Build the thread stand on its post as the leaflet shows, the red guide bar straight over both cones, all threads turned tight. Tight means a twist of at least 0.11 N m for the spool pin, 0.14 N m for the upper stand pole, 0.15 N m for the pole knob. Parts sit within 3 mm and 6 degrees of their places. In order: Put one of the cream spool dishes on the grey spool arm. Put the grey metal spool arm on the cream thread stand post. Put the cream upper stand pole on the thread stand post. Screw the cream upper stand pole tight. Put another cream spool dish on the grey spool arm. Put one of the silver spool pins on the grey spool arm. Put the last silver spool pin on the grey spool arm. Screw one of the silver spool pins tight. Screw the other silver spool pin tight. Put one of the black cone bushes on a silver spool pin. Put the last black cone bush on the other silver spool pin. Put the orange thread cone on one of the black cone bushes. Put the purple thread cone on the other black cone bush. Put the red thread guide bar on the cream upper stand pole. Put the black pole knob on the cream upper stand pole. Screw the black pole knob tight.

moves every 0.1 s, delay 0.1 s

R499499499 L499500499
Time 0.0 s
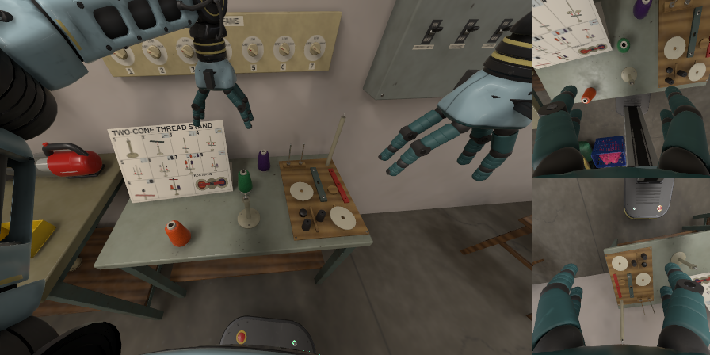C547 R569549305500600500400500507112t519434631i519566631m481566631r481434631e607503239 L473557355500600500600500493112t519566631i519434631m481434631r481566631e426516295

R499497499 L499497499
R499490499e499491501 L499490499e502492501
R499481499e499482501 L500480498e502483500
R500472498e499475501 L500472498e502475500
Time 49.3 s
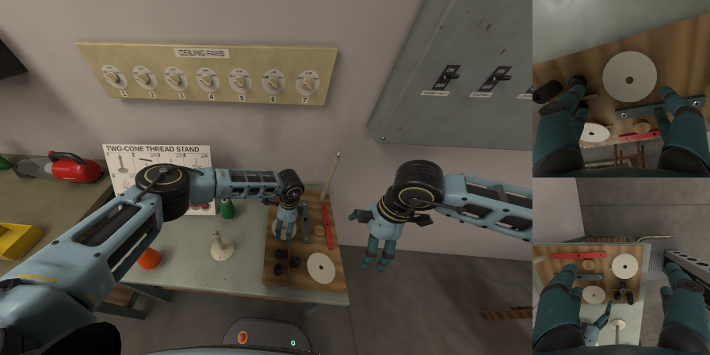C547 R565613300500600500493500400112t519434631i519566631m481566631r481434631e624547253 L519650331504600497539501592093t519556632i519447633m481446633r481554633e449570305

Lt500508498i500488497m500489497r500511497
hold
L499500499501501500500
hold
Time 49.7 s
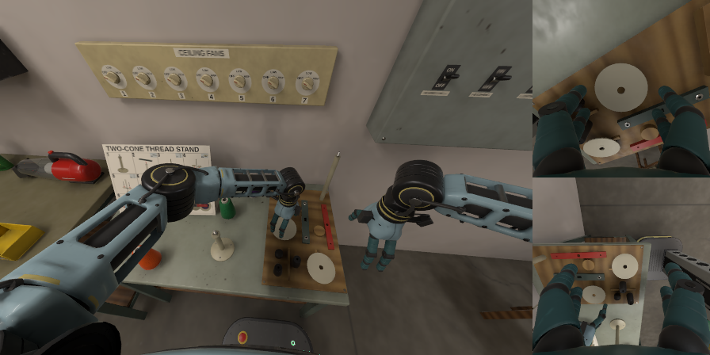C547 R565613300500600500493500400112t519434631i519566631m481566631r481434631e624547253 L517651334500600500556500583099t519558632i519444632m481444632r481556632e452570304

hold
L499499499
L499501499
L499512499
L499524499
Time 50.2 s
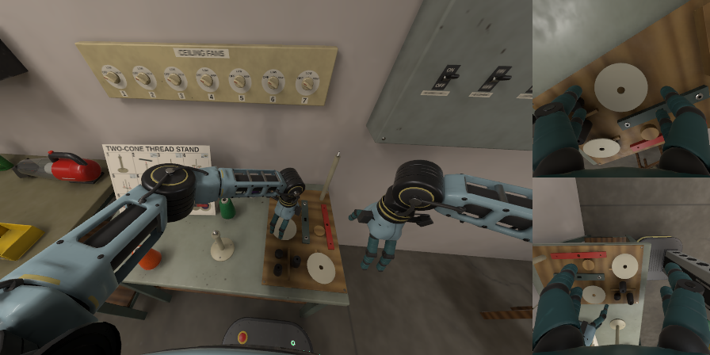C547 R565613300500600500493500400112t519434631i519566631m481566631r481434631e624547253 L517651334500600500556500583104t519560631i519440631m481440631r481560631e451570304

L499532498
L499532499
L499522498
L499511499
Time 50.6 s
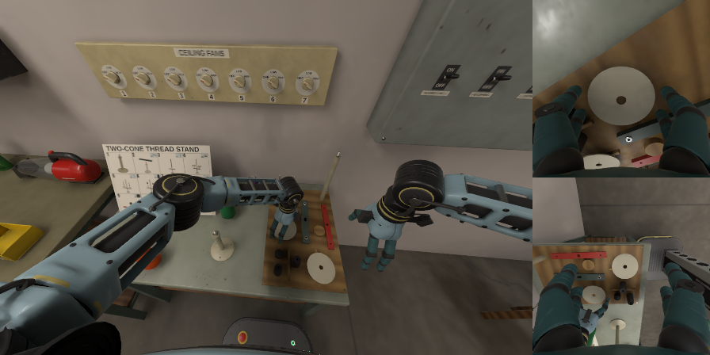C547 R565613300500600500493500400112t519434631i519566631m481566631r481434631e624547253 L517661334500600499556500583104t519560631i519440631m481440631r481560631e455575302

hold
L499500499
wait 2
Lt500489500i500511500m500511500r500489500
hold
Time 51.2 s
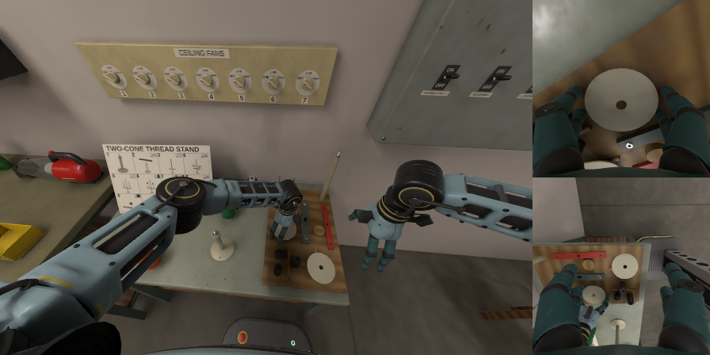C547 R565613300500600500493500400112t519434631i519566631m481566631r481434631e624547253 L517663334500600500556500583104t519560631i519440631m481440631r481560631e455576301

Lt500490500i500510500r500490500
Lt500498501i500505501m500505501r500495501
Lt500492501i500514502m500516502r500486502
Lt500485501i500524501m500526501r500476501
L498492499
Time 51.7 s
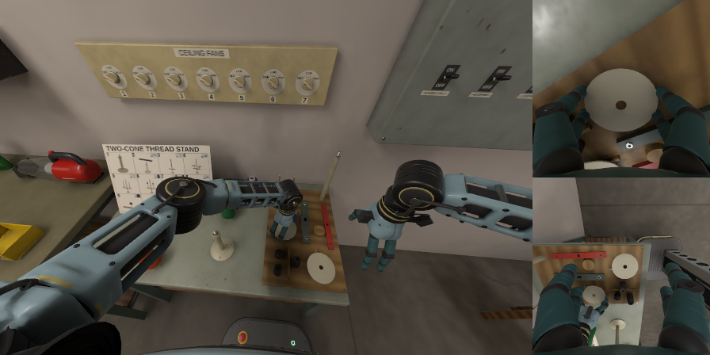C547 R565613300500600500493500400112t519434631i519566631m481566631r481434631e624547253 L517663334500600500556500583087t519552632i519449632m481447632r481552632e455576301

L495478500
L487464501
L475455504e467471513
L465451505
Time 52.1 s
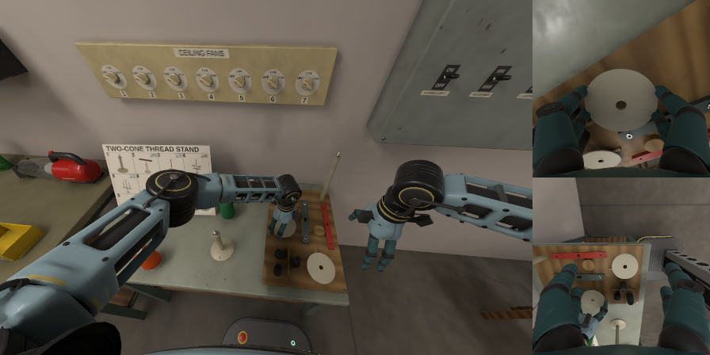C547 R565613300500600500493500400112t519434631i519566631m481566631r481434631e624547253 L515655334500600501556499583086t519551631i519449632m481448632r481552632e452573303

L459450506
L457449506
L456449507
L456448507
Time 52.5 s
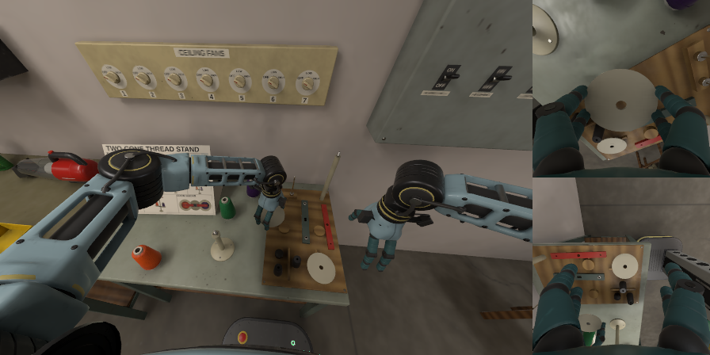C547 R565613300500600500493500400112t519434631i519566631m481566631r481434631e625547253 L502639337501600501556499583086t519551631i519449632m481448632r481552632e437562306

L456449507
L456449507
L456449507
L460453506
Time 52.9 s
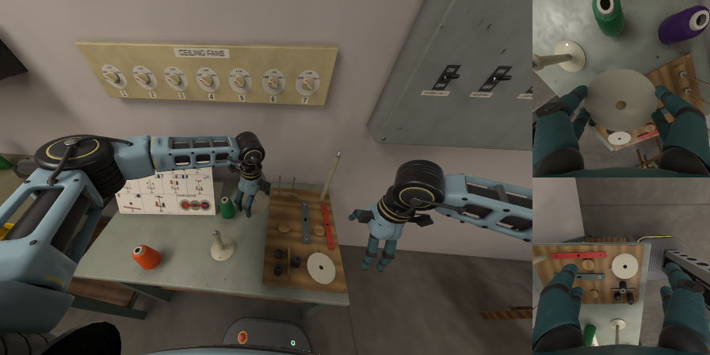C547 R565613300500600500493500400112t519434631i519566631m481566631r481434631e625547253 L488621339501600501556499583086t519551631i519449632m481448632r481552632e422553304

L467462504
L477474503
hold
hold
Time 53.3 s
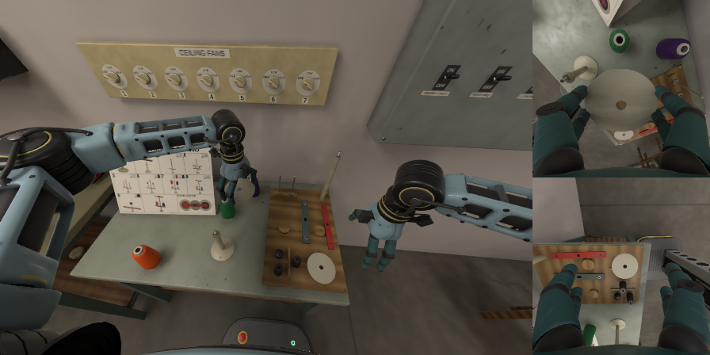C547 R565613300500600500493500400112t519434631i519566631m481566631r481434631e625547253 L478609341501600501556499583086t519551631i519449632m481448632r481552632e413547300

hold
L499499499
hold
B500500501
B499502508
